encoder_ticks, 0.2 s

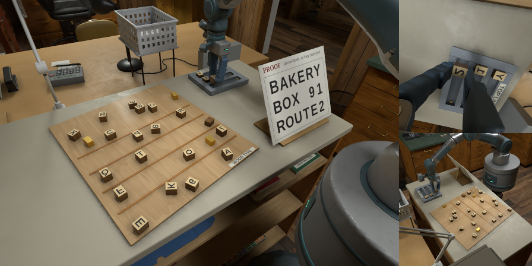R joints 15 58 67 0 56 86, 697 -183 57, -2 1 -100, 98 -21 -2, 27. Torso joints 222. Base. Camera 140 489 514, 51 -55 -66, -72 -70 3
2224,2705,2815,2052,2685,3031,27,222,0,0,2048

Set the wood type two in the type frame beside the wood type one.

2223,2717,2811,2053,2678,3037,18,222,0,0,2048
